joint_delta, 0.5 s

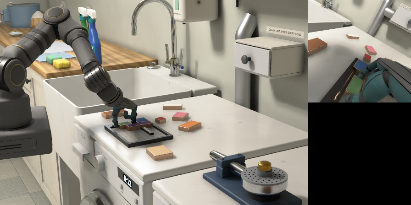R joints -46 60 -78 134 111 83 -97, 411 -34 871, -6 32 -95, 98 19 1, 27, tips 13 12 104, 12 65 106, 5 38 53. Torso joints 537. Base. Camera 127 -1579 1373, 23 93 -27, 97 -25 -4

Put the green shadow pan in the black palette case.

R548468555556625559352502t500498500i500502500m500498507 B500500500
